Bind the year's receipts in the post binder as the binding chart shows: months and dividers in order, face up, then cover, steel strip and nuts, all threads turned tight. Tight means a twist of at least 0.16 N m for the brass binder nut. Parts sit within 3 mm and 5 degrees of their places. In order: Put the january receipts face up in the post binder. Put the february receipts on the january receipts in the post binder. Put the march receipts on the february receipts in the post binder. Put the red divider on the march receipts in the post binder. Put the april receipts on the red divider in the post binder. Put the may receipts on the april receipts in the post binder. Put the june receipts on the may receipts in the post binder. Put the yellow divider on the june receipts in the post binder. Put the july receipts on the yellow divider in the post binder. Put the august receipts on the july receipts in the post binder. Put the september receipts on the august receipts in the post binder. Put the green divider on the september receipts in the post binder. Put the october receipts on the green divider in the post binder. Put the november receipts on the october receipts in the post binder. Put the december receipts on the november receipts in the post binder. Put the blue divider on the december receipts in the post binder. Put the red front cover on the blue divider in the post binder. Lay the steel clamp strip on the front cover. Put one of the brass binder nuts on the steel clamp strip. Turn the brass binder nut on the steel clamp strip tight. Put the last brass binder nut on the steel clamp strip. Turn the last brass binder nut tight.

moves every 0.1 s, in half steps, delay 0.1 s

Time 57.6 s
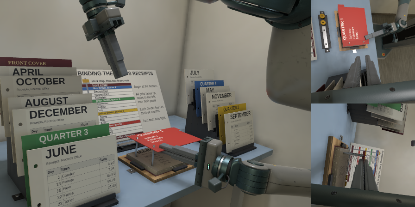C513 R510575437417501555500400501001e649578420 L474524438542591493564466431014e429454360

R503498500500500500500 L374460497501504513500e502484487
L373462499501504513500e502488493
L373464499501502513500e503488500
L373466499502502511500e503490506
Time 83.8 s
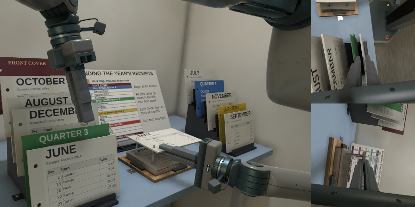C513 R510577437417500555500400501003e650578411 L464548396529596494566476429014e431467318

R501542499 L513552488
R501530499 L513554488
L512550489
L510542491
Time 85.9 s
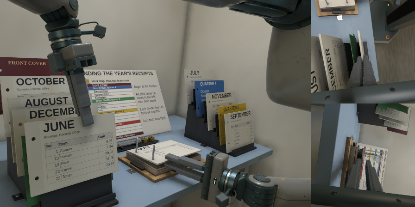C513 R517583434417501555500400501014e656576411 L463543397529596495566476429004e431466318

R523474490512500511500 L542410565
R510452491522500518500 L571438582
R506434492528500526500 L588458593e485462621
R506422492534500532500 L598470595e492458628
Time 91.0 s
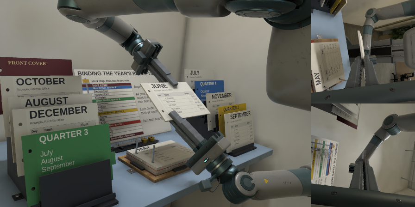C513 R514548434429444542539418458003e643577430 L518533466567557452539418458014e453477417

hold
L499496501
L483478520e516486521
R501500501499500499500 L467460538
R500510503493500493500 L462456545501500501500
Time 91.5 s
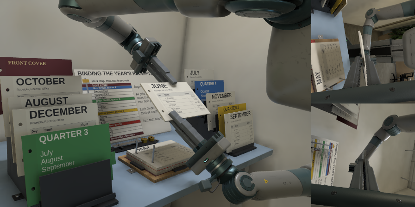C513 R513548434429444542539418458003e643577430 L516531468567556452539418458014e453476418

R498522504485500486500 L470466532505500503500
R494538505477500478500 L486488496516496509500
R493550507470500473500 L499510457529494514500
R493556507468500470500 L507526421536492519500
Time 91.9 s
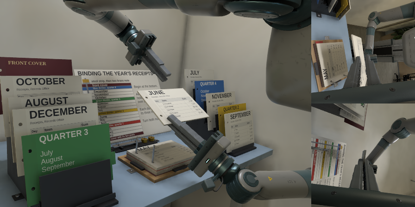C513 R513552435424455547531411466003e645578426 L511527472566561456542422454014e455472420

R493558504466500468500 L511532401539490519500
R493558507466500468500e519494432 L514536390539490519500
R494558508466500468500e514494431 L518536385537490518500
R495554507469500471500e507494442 L519536383536492519500
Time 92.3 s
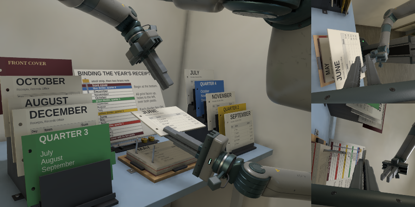C513 R511562437418481554513402485003e650578414 L513533456560576475553439441014e440467400

R498544504474500477500e503498452 L519536386533492516500
R500526503484500485500 L516524416523494511500
R501514501 L511512452512496505500
L507502483
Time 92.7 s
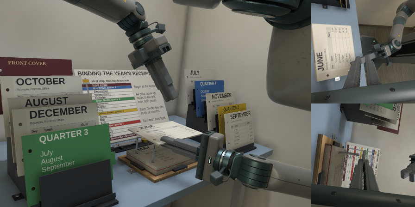C513 R510570437417499555501400500003e651577406 L515538439553584492561455434014e431464379

hold
R503498500
hold
hold
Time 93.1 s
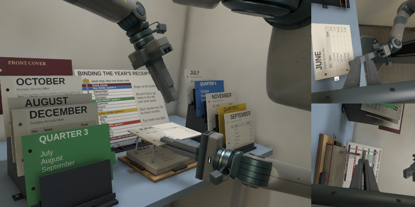C513 R510570438417500555500400500003e651577405 L515539438553585493561456434014e431464376

hold
R501496499 L504498499
hold
R503496497
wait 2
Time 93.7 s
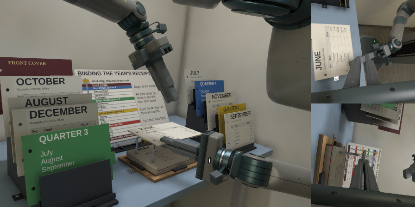C513 R510570437417500555500400500003e651577405 L515538438553584492561456434014e431464376

hold
R503502500
R503506500500502500500 L505498503
R503508500 L520496520503500500500
R503508500 L539496543505500503500e516490550
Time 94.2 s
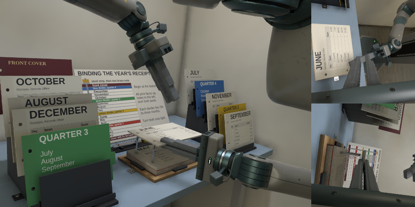C513 R510571437417500556500400500003e651577405 L516538438553584493561456434014e431464376

R503510500 L560494570508500503500e530484581
R504514502 L574494589510500505500
R504516502 L584492599510498505500
R503516500 L586494602511498506500
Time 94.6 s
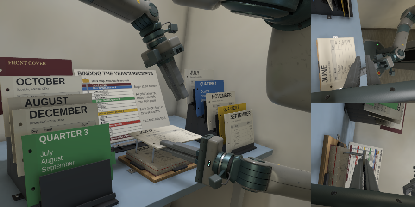C513 R510573437417500556500400500003e651577405 L525538450551586496561460432014e435462388

L588496604512498505500
L588498604512498505500e569490607
R501500499 L588500604511498503500e574494603
L588502604511498503500e582492601
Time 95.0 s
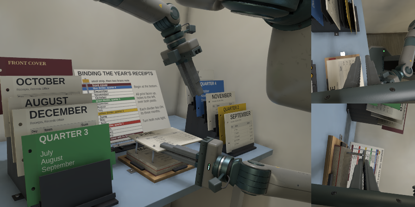C513 R510575437417500556500400500003e651577405 L540537468549587502563466430014e446460408

L588506604511498503500e585500595
L586508602510498505500
L586510602510498505500
L584514599510498505500
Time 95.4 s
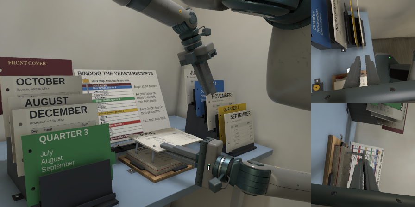C513 R510575438417500556500400501003e651577405 L554538486547588506564471429014e460459424

L574514589510498502500
L560512573507498502500
L537508545506498500500
R500498497
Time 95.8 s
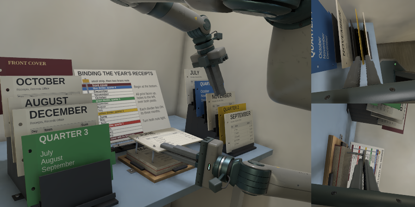C513 R511575438417500556500400501003e651577405 L567541501545589510565475428014e475462437

L504500504
hold
hold
hold
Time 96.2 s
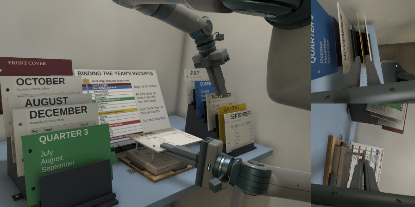C513 R511575437417500556500400501003e651577405 L568541503545589511565476428014e477463438

hold
hold
R499498499 L499498499
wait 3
R501512499 L503512495
R501526499 L505528490
R501538499 L509546486
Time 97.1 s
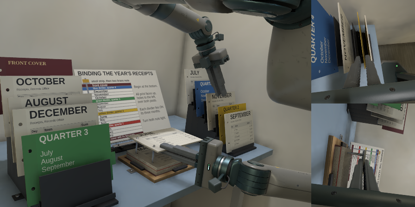C513 R510575438417500556500400501003e651577405 L568542503545589511565476428014e477463438

R500538500 L512552486
R499526499 L512554486
R501514499 L511552488
L509542489
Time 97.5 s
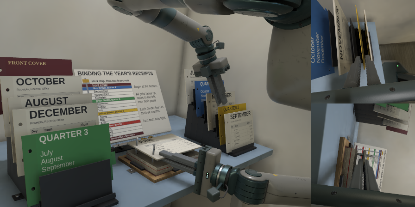C513 R510582438417500556500400500003e651577407 L569550501545589511565476428014e478468439

L506534489
L503520492
hold
hold
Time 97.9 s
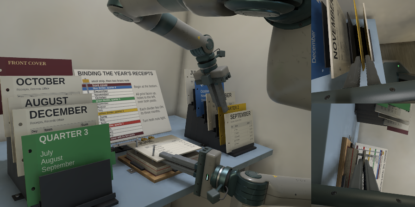C513 R510582438417500556500400501003e651577407 L571557499545589511565476428014e479472439

hold
R500498497501500499510 L501498499501500501486
hold
L501498499
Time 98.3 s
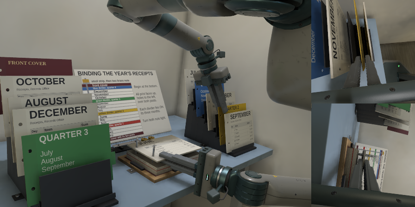C513 R510582438417501556500400500014e651577407 L571557499545589511565476428014e479472439

L499498499500500500500
hold
hold
R501498499 L500496497
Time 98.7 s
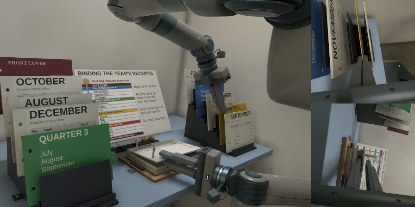C513 R510582437417501556499400500014e651577407 L570557499545589511565476428001e479472439

R512498495 L499480501
R522498491 L493458507
R532498488 L488426514e497456497
R536498486 L482400516
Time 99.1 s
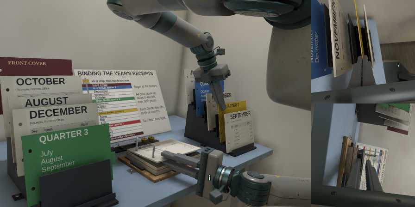C513 R512582437417501556499400500014e652577407 L570553500545589511566476428001e478470439

R539498487 L468386507
R537494488501500501500e532488509 L452388492
R526482487508500509500e522490518 L431414462
R512466489516500515500 L414442437
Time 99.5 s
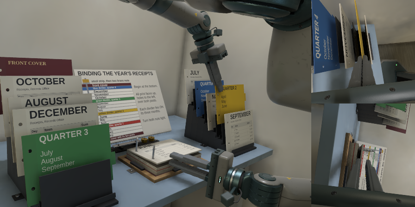C513 R519582435417500556500400500013e658576406 L564535501545589511565476428001e475460436

R503446489526500523500 L404466420
R501430489531500529500 L400474415
R502420485534500532500 L400476412
R504418483535498533500 L401476411
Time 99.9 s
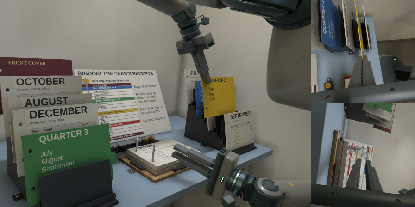C513 R520573433418481555513402486013e658576412 L547529488545589512566477428001e460454423

R504416483538498533500 L401476411
R505420485538498533500 L401478411497500500500e425496393
R505428485532500530500 L401484414492500494500e431508393
R505442488526500525500 L405492418484502488500e439528402
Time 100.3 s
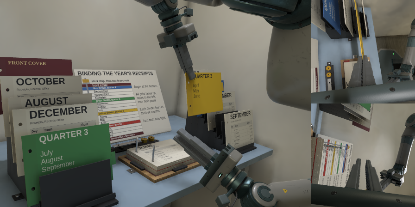C513 R520558431425453546533413464013e652577423 L528525472545588511566475429001e443453401

R505462490518500517500 L419504430476502479500e452546422
L434514441470502473500
L443520452468500470500
L447520456465500470500
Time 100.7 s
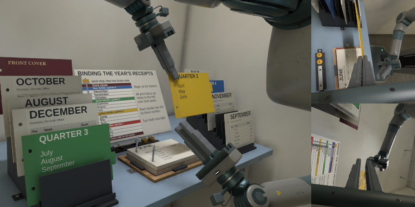C513 R521553429429444542539418457013e649577426 L516526462556583500561459433001e436458391

L448520458465500470500
L448520458465500470500
L448520458466500468500
R500498500 L448518460466500468500
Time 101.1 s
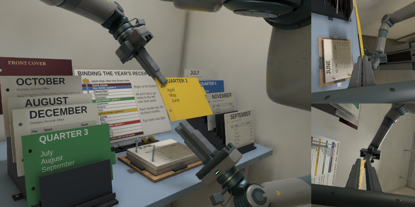C513 R521553430429444542539418457013e649577426 L507530455570570484552435444001e434469386

R490490507 L455514465470500473500
R479482513 L465510473476500479500
R472474520 L478506482485500486500
R471472518
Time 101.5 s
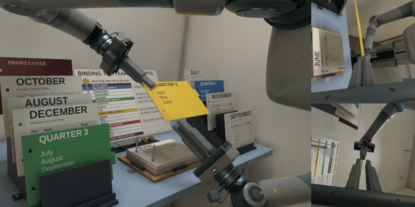C513 R518552431429444542539418457013e648577426 L499532449580554474540420456001e433478384

R474474516
R481480512
R488486508
hold
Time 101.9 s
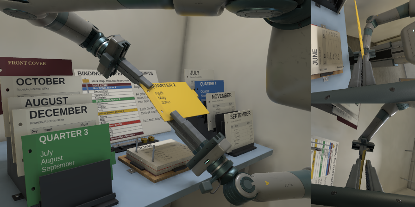C513 R514548434429444542539418457013e644578427 L498533449581552473539418457001e433479384

hold
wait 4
R506500500 L506498500
hold
L506498500
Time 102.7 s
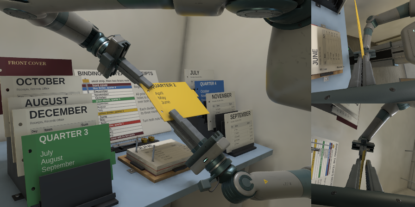C513 R513547434429444542539418457013e643578427 L498533449581552473539418457001e433479384

R503498500
hold
hold
R503498500500500500486
hold
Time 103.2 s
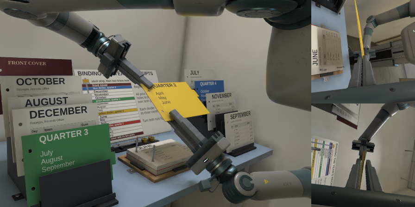C513 R513548434429444542539418457013e643578428 L498533449581552473539418457001e433479385

hold
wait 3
L503498500499500501513
hold
hold
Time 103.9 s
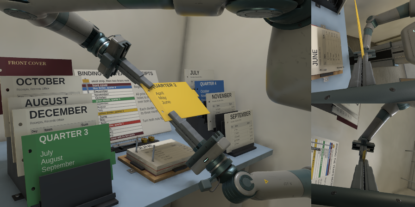C513 R513548434428444542539418457001e643578428 L498533449581552473539418457013e434479385

hold
L492488510e505492514
R501498499 L476468530e511482533
R500504500496500498500 L464456543501500501500e515476543
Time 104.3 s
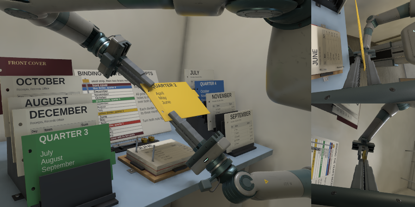C513 R513548434428444542539418457001e643577428 L498532449580553472539418458014e434479385

R500516503489500491500 L465458542503502503500
R497530505481500482500 L485476522508502509500
R495544507473500476500 L513498496516502518500
R495554507468500470500 L538518471523502525500
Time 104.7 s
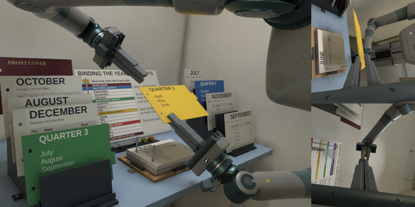C513 R513550435426450545535414462001e645578425 L492526456579554473540419456014e436475390

R494560508465500467500 L558528456527504530500
R494562508464500465500 L569534449527504530500
R495562510463500468500e515494438 L578538443527504530500e484472452
R497556508466500471500e510492416 L581538441527504530500
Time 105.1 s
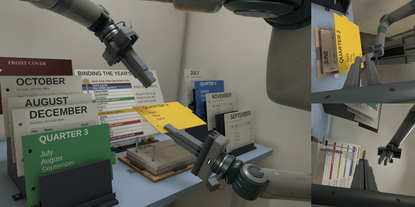C513 R511560436419474553517404480001e650578413 L500531450569570480551434445014e432471382

R497548505472500474500e503492425 L584538438528504531500
R500536500480500480500e499494436 L571530447524502524500
R501518499488500489500 L546516467515502514500
L521506487
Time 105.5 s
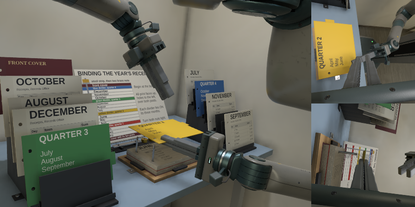C513 R510569437417497555502400498001e651576400 L513538440555583490560453435014e431465377

R501500501
hold
L503498497
hold
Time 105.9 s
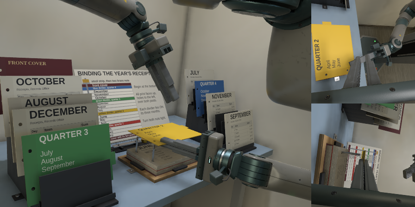C513 R510570438417500555500400500001e651576399 L515539438553584493560456433014e431465376

R504502499
R504506499501502499500 L503496503
R503508500 L507490526504498499500
R501508499 L514482552509496498500
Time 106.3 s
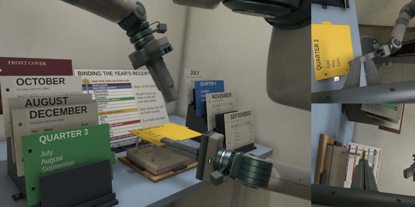C513 R510571437417500555500400500001e651576399 L515538438553584492560456433014e431465376

R501510499 L521470583513494494500
R503514500 L525462606516494494500
R503518500 L526458619517494492500
R503518500 L527456623520494493500
